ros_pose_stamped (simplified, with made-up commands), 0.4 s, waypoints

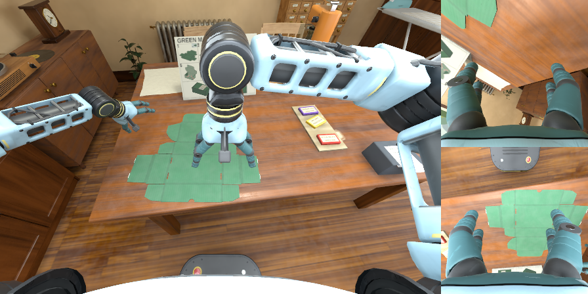R 349 -6 243, 0 0 -100, 0 100 0, 112, tips 19 -66 131, 19 66 131, -19 66 131, -19 -66 131. L 647 349 100, 61 -1 -79, -52 75 -40, 112, tips 19 66 131, 19 -66 131, -19 -66 131, -19 66 131. Base. Head 0 52. Camera 129 2 558, 62 0 -79, 0 -100 0
right_pose: {position: {x: 0.3486, y: -0.0057, z: 0.2434}, orientation: {x: -0.001, y: -1.000, z: 0.001, w: 0.001}}
right_gripper: {position: 0.1117}
right_thumb: {thumb_x: 0.0186, thumb_y: -0.0658, thumb_z: 0.1312}
right_index: {index_x: 0.0186, index_y: 0.0657, index_z: 0.1312}
right_middle: {middle_x: -0.0186, middle_y: 0.0657, middle_z: 0.1312}
right_ring: {ring_x: -0.0186, ring_y: -0.0657, ring_z: 0.1312}
left_pose: {position: {x: 0.6468, y: 0.3493, z: 0.0997}, orientation: {x: -0.331, y: 0.888, z: -0.114, w: 0.299}}
left_gripper: {position: 0.1117}
left_thumb: {thumb_x: 0.0186, thumb_y: 0.0661, thumb_z: 0.1311}
left_index: {index_x: 0.0186, index_y: -0.0660, index_z: 0.1311}
left_middle: {middle_x: -0.0186, middle_y: -0.0660, middle_z: 0.1311}
left_ring: {ring_x: -0.0186, ring_y: 0.0661, ring_z: 0.1310}
base: {forward: 0.0000, left: 0.0000, turn_left: 0.000}
head: {pan: 0.001, tilt: 0.902}

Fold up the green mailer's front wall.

right_pose: {position: {x: 0.3486, y: -0.0058, z: 0.2435}, orientation: {x: 0.000, y: -1.000, z: 0.001, w: 0.001}}
left_pose: {position: {x: 0.6002, y: 0.3068, z: 0.0900}, orientation: {x: -0.637, y: 0.760, z: -0.130, w: -0.011}}
left_index: {index_x: 0.0186, index_y: -0.0661, index_z: 0.1310}
left_middle: {middle_x: -0.0186, middle_y: -0.0661, middle_z: 0.1310}
